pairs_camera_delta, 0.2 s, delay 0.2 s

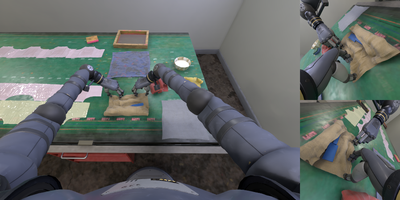R -56 -37 804, -3 57 82, -100 -1 -3, 47, tips 15 16 125, 23 78 126, 6 78 125, -10 40 66, -21 39 59. L -225 -27 795, 4 58 82, -100 -2 6, 47, tips 15 -16 125, 24 -77 125, 6 -78 125, -10 -40 66, -22 -39 59. Base. Head 0 55. Camera 1505, 0 -57 -82

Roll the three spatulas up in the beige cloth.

R: position x=+0 y=+1 z=+2 grip=-1 thumb thumb_x=+0 thumb_y=+0 thumb_z=+0 index index_x=+0 index_y=+1 index_z=+0 middle middle_x=+0 middle_y=+0 middle_z=+0 ring ring_x=+0 ring_y=+0 ring_z=+0 little little_x=+0 little_y=+0 little_z=+0 | L: position x=+0 y=+3 z=+4 grip=-1 thumb thumb_x=+0 thumb_y=+0 thumb_z=+0 index index_x=+0 index_y=+1 index_z=+0 middle middle_x=+0 middle_y=+1 middle_z=+0 ring ring_x=+0 ring_y=-1 ring_z=+0 little little_x=+0 little_y=-1 little_z=-1 | base forward=+0 left=+0 turn_left=+0.0
